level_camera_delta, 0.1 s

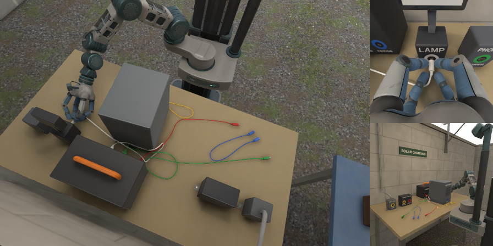R -417 863 412, -30 54 -79, -53 59 61, 27, tips 0 -23 158, 23 0 158, 0 23 157, -22 0 157. Base. Camera 922, 8 90 42, 100 -9 0

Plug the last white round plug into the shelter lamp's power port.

R499502501t500500500i500500500m500500500r500500500 B500500500
